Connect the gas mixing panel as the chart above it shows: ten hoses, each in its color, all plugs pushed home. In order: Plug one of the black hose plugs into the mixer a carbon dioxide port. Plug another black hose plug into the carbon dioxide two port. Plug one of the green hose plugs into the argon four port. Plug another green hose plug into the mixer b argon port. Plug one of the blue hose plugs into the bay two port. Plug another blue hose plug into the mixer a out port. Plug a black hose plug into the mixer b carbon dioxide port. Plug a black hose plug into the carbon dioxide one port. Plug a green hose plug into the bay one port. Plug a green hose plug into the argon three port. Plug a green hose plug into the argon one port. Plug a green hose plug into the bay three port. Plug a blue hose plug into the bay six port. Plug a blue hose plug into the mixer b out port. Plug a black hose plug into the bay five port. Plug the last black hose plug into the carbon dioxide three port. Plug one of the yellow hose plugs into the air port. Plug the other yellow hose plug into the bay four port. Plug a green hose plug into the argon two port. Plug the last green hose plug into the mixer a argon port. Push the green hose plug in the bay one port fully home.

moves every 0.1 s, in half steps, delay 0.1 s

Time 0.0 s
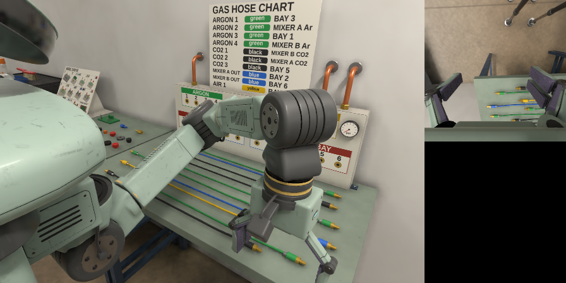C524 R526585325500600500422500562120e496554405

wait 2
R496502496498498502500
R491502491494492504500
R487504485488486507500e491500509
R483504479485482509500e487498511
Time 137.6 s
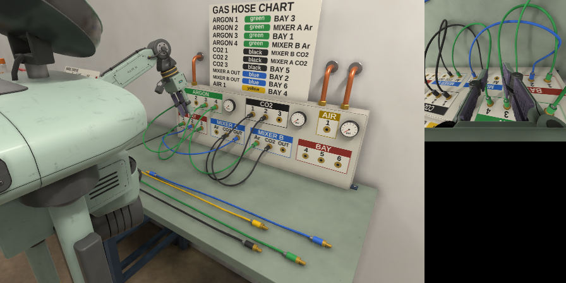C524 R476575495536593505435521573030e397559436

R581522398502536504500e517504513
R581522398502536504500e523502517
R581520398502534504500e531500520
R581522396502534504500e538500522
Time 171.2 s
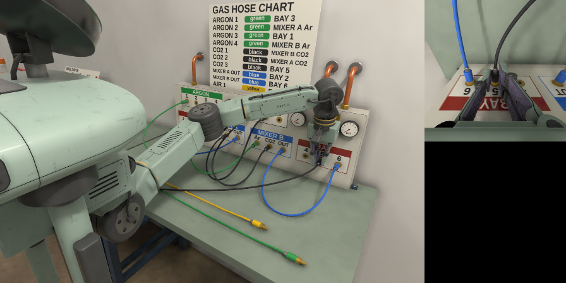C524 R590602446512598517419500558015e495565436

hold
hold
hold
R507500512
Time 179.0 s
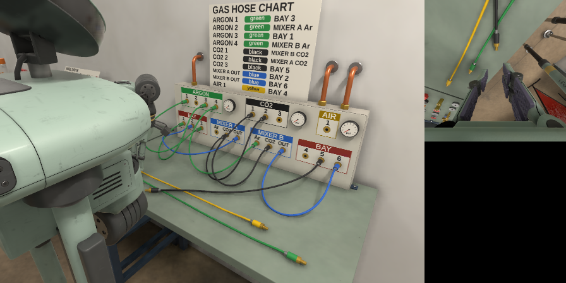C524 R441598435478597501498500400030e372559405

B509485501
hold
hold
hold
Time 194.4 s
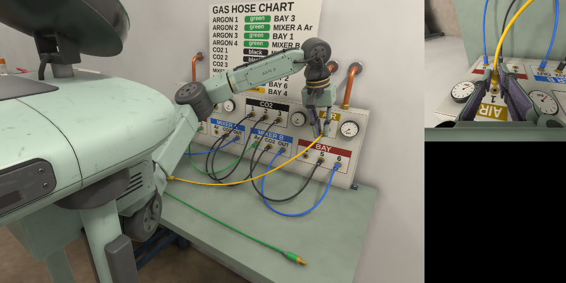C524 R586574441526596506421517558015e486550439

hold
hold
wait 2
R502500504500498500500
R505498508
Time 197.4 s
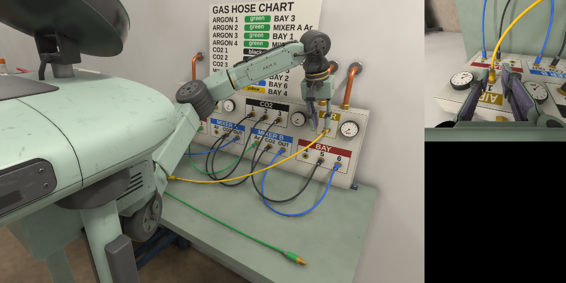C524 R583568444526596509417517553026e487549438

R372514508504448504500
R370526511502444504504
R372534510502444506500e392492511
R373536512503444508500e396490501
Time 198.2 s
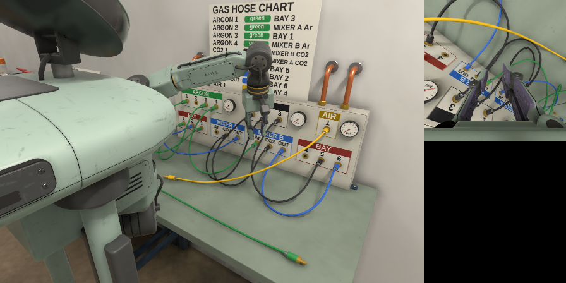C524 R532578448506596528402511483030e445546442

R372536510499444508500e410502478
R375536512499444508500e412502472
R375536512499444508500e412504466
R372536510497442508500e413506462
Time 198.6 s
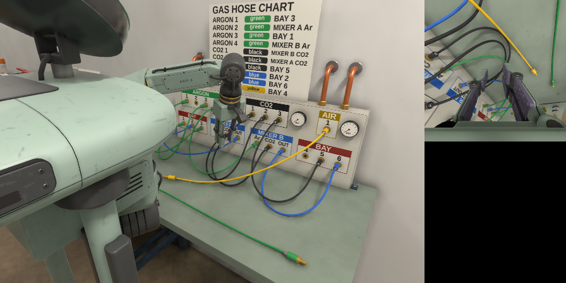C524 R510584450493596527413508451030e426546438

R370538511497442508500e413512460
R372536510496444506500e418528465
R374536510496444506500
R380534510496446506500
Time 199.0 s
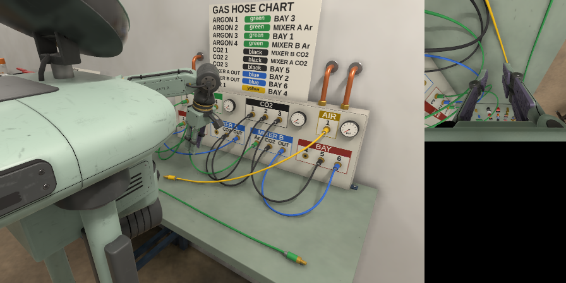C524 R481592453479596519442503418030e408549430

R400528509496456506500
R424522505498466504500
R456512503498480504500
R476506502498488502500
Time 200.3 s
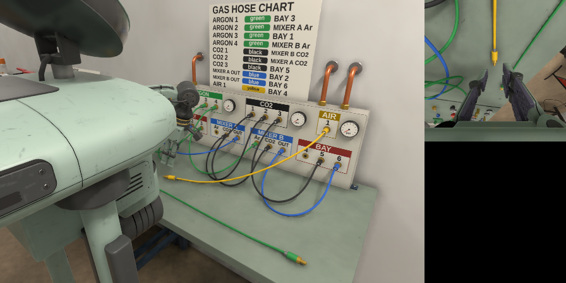C524 R463607454470595508471499404030e395554422

R508564499e505514512
R504548500
R502526500
R500512500
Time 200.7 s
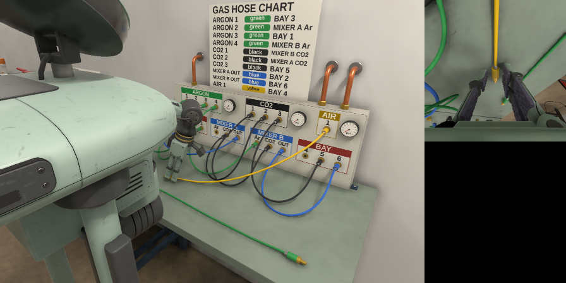C524 R464619454470595509471500404030e396556424

hold
R500502500500500500470
hold
R500502500
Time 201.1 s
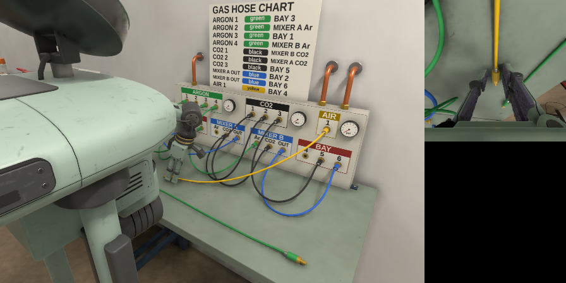C524 R465621454471595509471500404030e396557424

hold
hold
hold
hold
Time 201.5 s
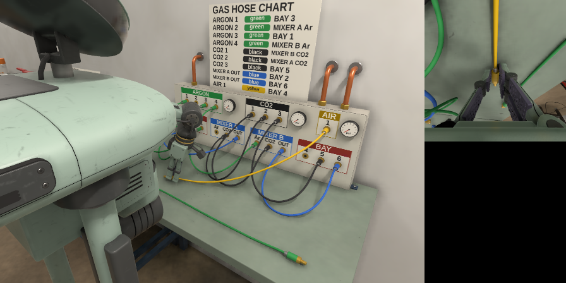C524 R465621454470595509471500404015e396557425

hold
hold
hold
R502468498500508500500
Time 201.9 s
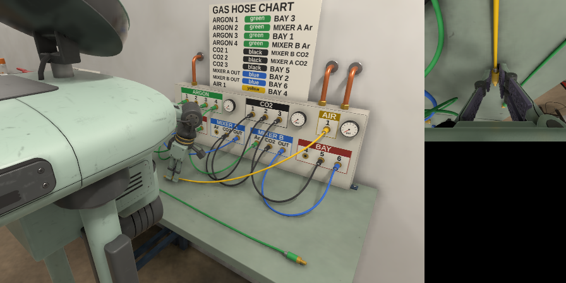C524 R465621454471595509471500404014e396557424

R510434495500516500500
R531410482500528500500e516480503
R556410468500540500500
R575416457498550502500
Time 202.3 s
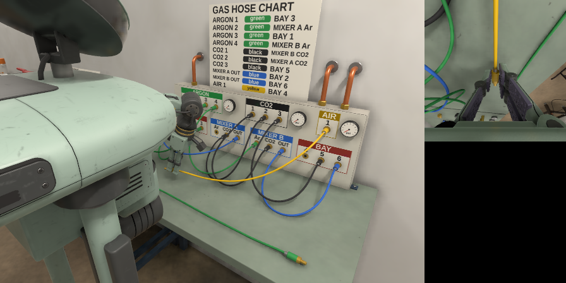C524 R467611452472595512462501408014e396554423

R585424450498554502500
R591430448498554500500
R595436448498554498500
R599444451498556498500
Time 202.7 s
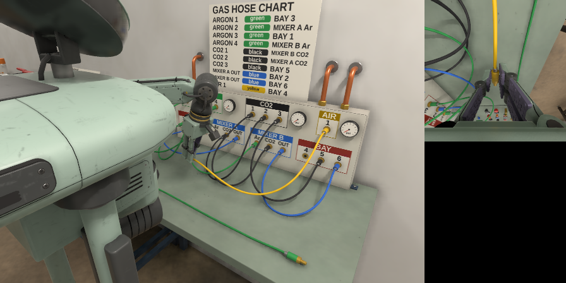C524 R483595443477595521431500427014e408548429

R605450457498558500500
R614462466500558500500e603492541
R617476476500556498500
R621492488500554498500
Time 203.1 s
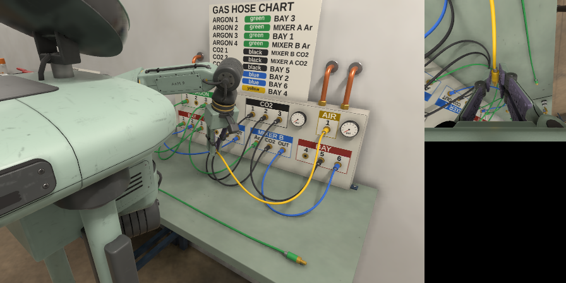C524 R505584434487595528408499460014e426544437

R622502496500552498500
R625512504500550498500
R625518508500550498500
R625522512500550498500e589522514
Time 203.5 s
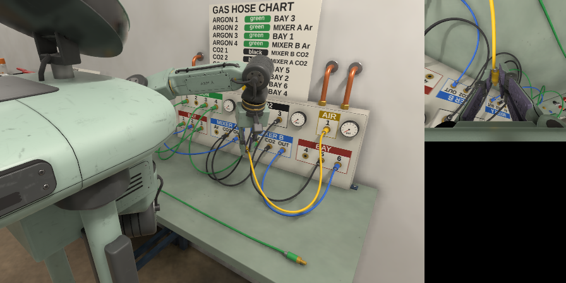C524 R526583432497595530400499492014e447546443

R621524514500548498500e583522509
R618530522500548498500e577530509
R614540533500548498500e571540509
R601550545500544498500e557546510
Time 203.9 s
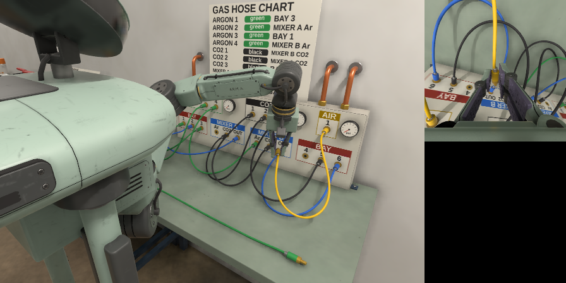C524 R554588435507596528405499530014e466551445

R584556553500538498500e541548511
R560552552500530496500
R535542544502518496500
R518526529502510498500
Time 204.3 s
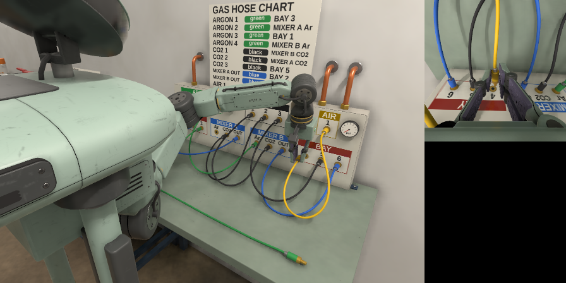C524 R572599445515596524416499555014e476560447

R509514515502506500500
R502506506
hold
R500500502
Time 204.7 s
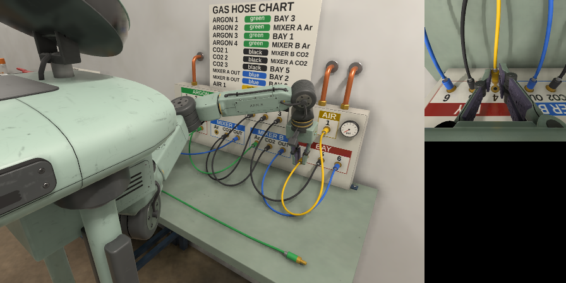C524 R575602448517596524419499559014e477563448

hold
hold
hold
R502498504
R505498508498502500500
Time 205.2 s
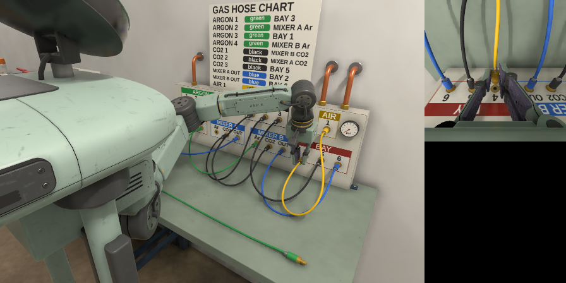C524 R575602449517596524419499559014e477563448

R507496510
R507498510
R507498508
R507500510
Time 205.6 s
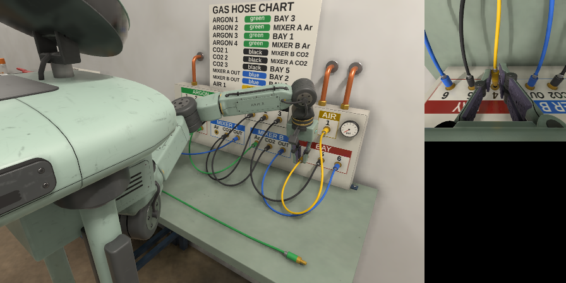C524 R576602450517596523420500560014e478563447

R509500509502500498500
R509500509
R509500511
R509500513502500498500
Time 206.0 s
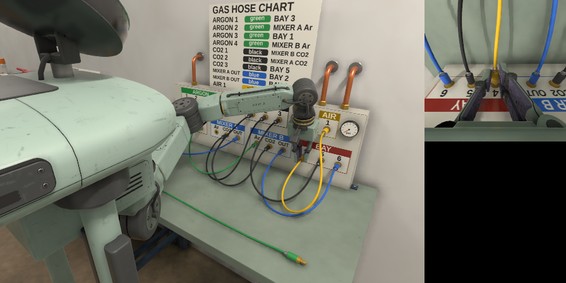C524 R577602452517596523420500560014e479564447

R509500513504500498500
R511500513
R511500517
R511502517504500496500
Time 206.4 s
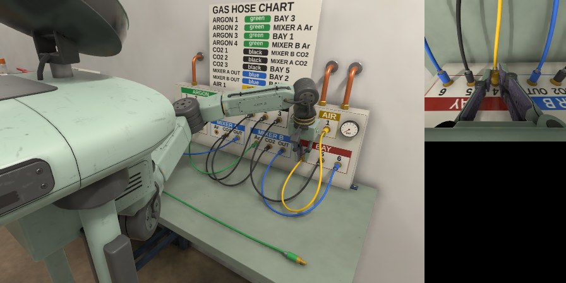C524 R578602453517596523420499560014e480564447

hold
hold
R502500506502500498500e496492498
R500500502500500500511
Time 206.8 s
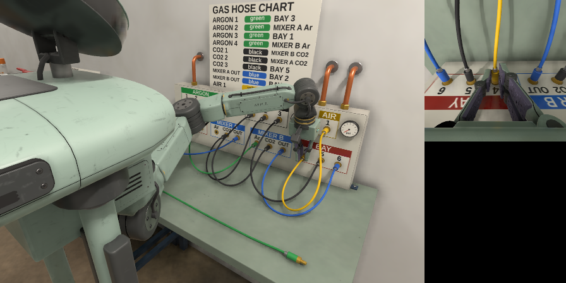C524 R579602454518596524420500560014e480564447

hold
R500500500
hold
R498494498500498500500
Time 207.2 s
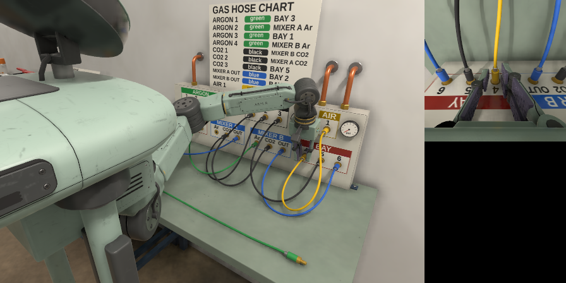C524 R579602454517596524420500560026e480563447

R489468487498492500500
R474438472500484500500
R448418465500474500500e471448488
R424416467500468500500e453444489
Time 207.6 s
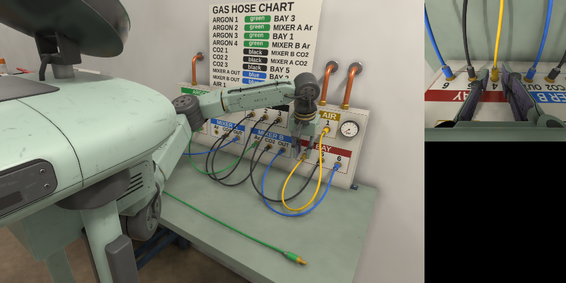C524 R577598452517596524418500557026e479560446

R398432479498462500500e430456497
R379456490498460502504e414466500
R370478503496460502500e400480503
R368490507496460502500e396488501
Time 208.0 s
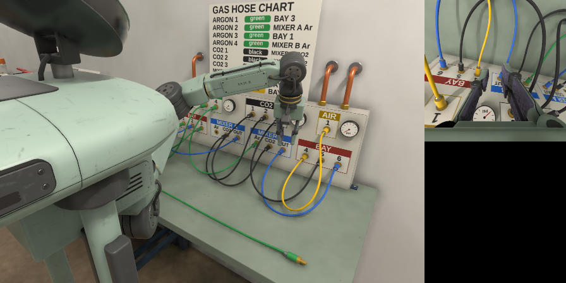C524 R560583447511596527407501537026e466551445

R364496511496460502500e392496497
R366498511496460502500e391500491
R368498511496460502500e393504485
R368500511496460502500e392506479
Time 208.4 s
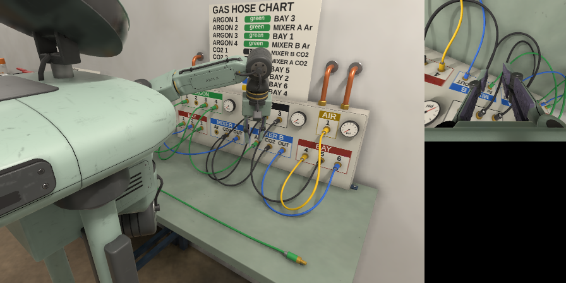C524 R534581448504596528401501510030e444549444

R368504511496462502500e392510473
R366508511496460502500e389514465
R366514509496460502500e384498444
R368518509498462502500e385494429
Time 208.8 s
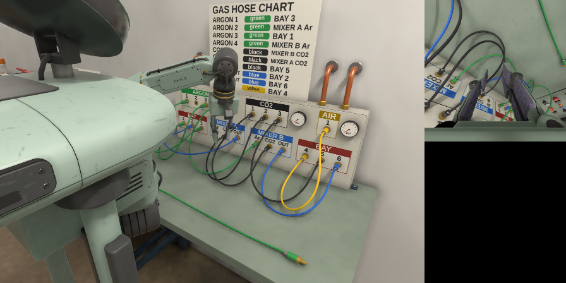C524 R503581450495597525402501479030e421551439

R366524509498462500500e389510429
R370528509496462500500e399518427
R374532510496462500500e408506414
R372532510498462500500e414512409
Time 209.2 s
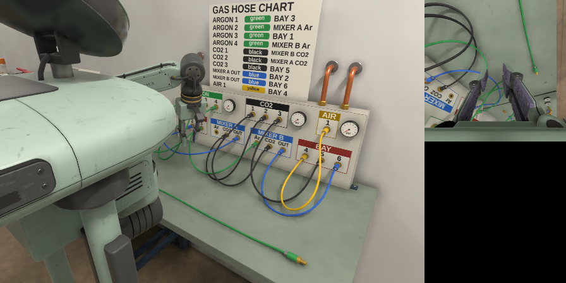C524 R477586452489597522411501454030e398553424

R372532508498464500500e424516409
R374532508498464500500e435506400
R376532508498464500500e446508405
R376530508498464500500e453522419
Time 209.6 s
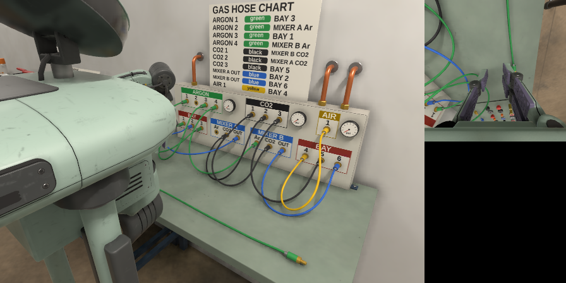C524 R451592454485597517426500432030e382555405

R396526509498470500500e464526440
R426518507500478500500e481504449
R454512503500486502500e493484460
R476506502500492502500e500478472
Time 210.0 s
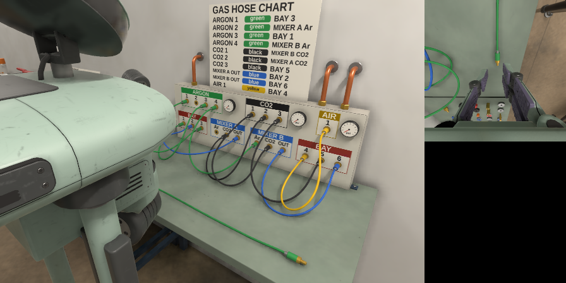C524 R430598455482598512442500418030e374559390

R492502501e503486488
R498500502
hold
hold
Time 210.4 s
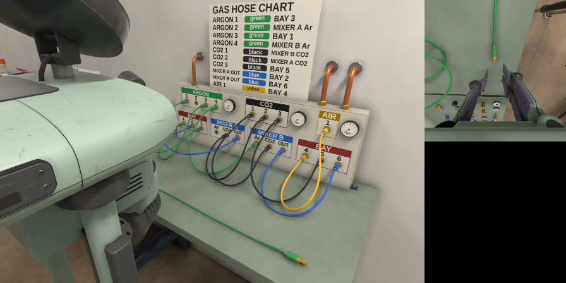C524 R426599456481598512445500416030e374556387

R506526498
R512552495
R516572493
R516578493502502500500e490526505
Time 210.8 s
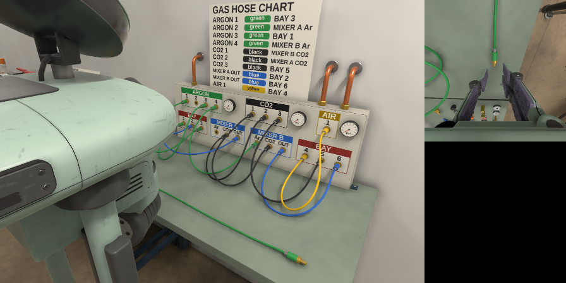C524 R428605455481598512445499416030e374558387

R512574495
R506562498
R504546498
R502526498
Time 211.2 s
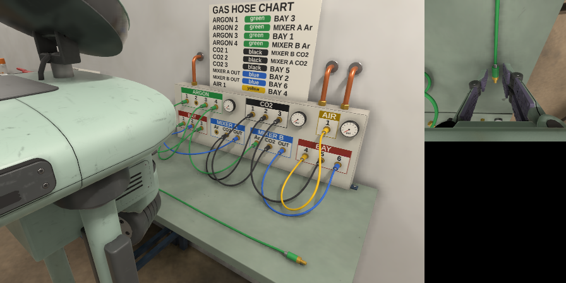C524 R430618454481597512445500417030e372563389

R500512500
hold
R500502500500500500470
hold
hold
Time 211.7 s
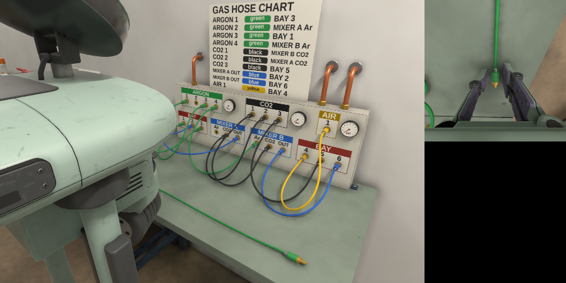C524 R430622454481597512445500417030e371565389

hold
hold
hold
hold
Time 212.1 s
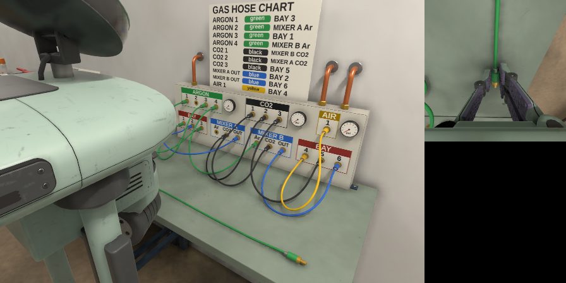C524 R430622454481597512445500417015e371565389

hold
hold
hold
R500468504500506500500
